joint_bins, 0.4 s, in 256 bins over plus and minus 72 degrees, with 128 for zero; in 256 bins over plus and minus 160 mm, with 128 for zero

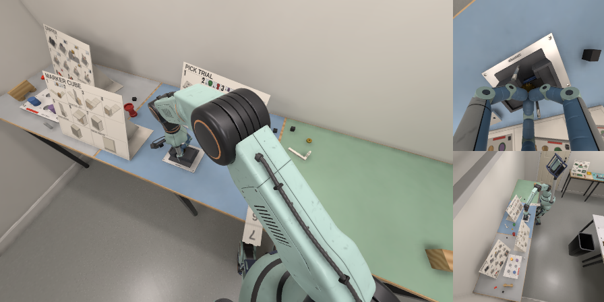R joints -46 52 69 -7 54 35, 421 454 59, 0 0 -100, 97 26 0, 3, tips 0 -10 132, 8 4 132, -8 5 132. Torso joints 274. Base. Head 5 59. Camera 40 216 706, 52 5 -86, 10 -100 0

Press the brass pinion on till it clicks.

128 129 128 129 128 127 5 128 129 129 128 128 128 128 128 128 128 128 128 128 128 128
